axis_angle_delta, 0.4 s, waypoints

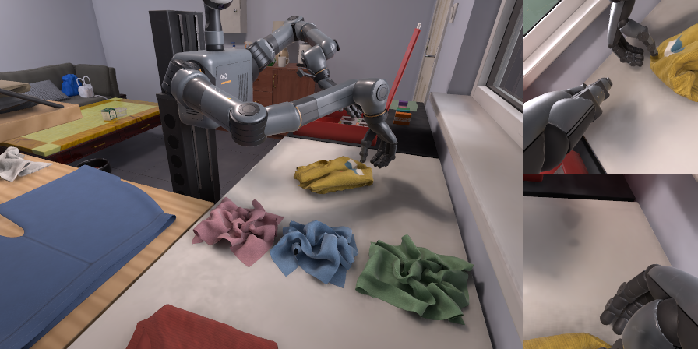R 627 6 818, -21 -19 -96, 72 63 -28, 25, tips 17 26 124, 25 68 124, 6 68 125, -14 68 121. L 438 173 890, -1 0 -100, -99 17 1, 28, tips 58 -103 74, 33 -143 97, 6 -153 102, -22 -144 97. Base. Camera 726 -876 1199, -43 77 -47, 87 49 0

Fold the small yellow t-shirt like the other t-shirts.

right position: 0.7 -1.0 3.2; rotation: 0.69 -0.72 0.07 7.3; gripper: 3.1; thumb: 0.0 -0.3 0.0; index: 0.0 0.3 0.0; middle: 0.0 0.3 0.0; ring: 0.0 0.3 0.0
left gripper: 2.8; thumb: 0.0 0.0 0.0; index: 0.0 0.0 0.0; middle: 0.0 0.0 0.0; ring: 0.0 0.0 0.0
base: 0.0 0.0 0.0
